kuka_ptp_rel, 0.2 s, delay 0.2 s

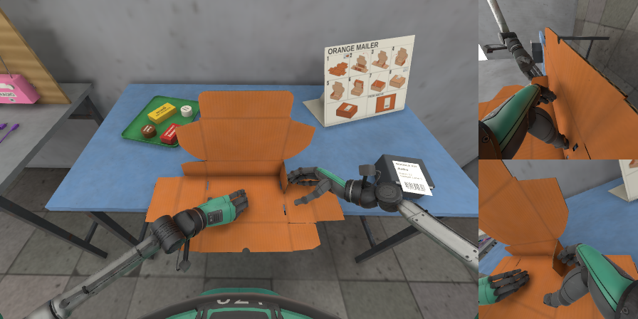R joints -5 53 -20 104 104 -32 9, 405 -163 68, -11 87 -49, 99 4 -15, 78, tips 15 1 124, 21 94 125, 4 93 125, -12 94 122, -28 94 107. L joints -2 38 -43 114 19 -21 -56, 389 41 8, 77 -4 -63, 1 100 -6, 87, tips 5 2 124, 14 -100 124, 3 -99 125, -12 -101 122, -28 -100 105. Torso joints 325. Base. Head 0 48. Camera 97 0 577, 63 0 -77, 0 -100 0

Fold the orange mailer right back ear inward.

R: PTP_REL {A1 3.80, A2 -3.43, A3 -4.26, A4 -0.39, A5 -16.55, A6 3.12, A7 15.44}
R: GRIP(76.7)
L: GRIP(88.9)
